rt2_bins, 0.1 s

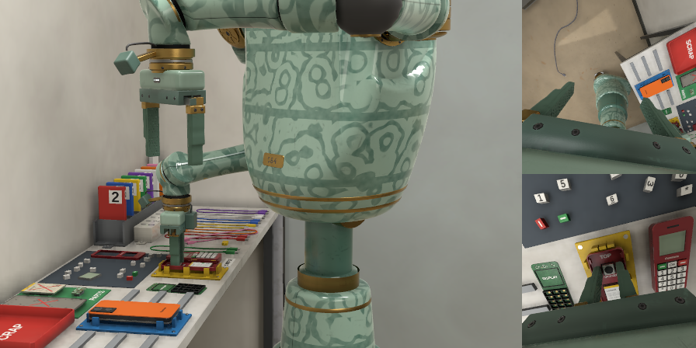R 132 -374 30, 1 -1 -100, -74 -67 0, 24. L 441 135 360, 0 0 -100, 0 -100 0, 110. Base. Camera 1001 1070 503, -60 -78 -16, -79 61 0

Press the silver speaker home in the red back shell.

0 128 128 131 128 128 128 199 128 128 128 128 128 128 0 128 128 128
